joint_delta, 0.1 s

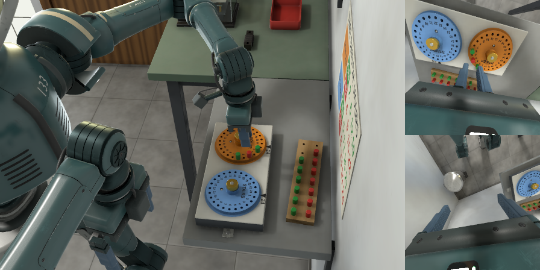R joints 102 34 -79 119 -73 100 -92, 343 -92 247, 0 0 -100, 0 100 0, 110. L joints 80 66 -83 117 -99 88 -118, 417 287 110, 8 2 -100, -19 98 0, 20. Torso joints 413. Base. Camera 653 -405 885, -31 62 -72, 93 36 -9

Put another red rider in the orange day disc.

L509471511395499500423500 B500500500
